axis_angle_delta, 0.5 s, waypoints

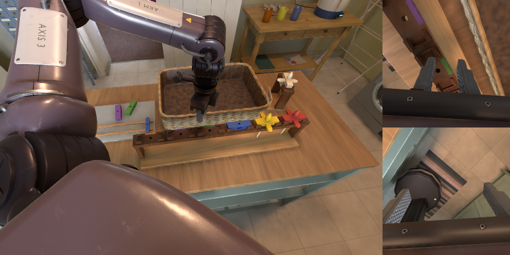R 495 -365 1175, 0 0 -100, 0 -100 0, 110. L 453 246 1073, 0 2 -100, 98 22 0, 32. Base. Head 36 54. Camera 115 44 1542, 47 35 -81, 59 -80 0

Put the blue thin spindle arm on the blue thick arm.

right position: 0.0 0.1 0.0
left position: -5.4 15.3 -3.8; rotation: -0.24 0.02 -0.97 34.2
base: 0.0 0.0 0.0
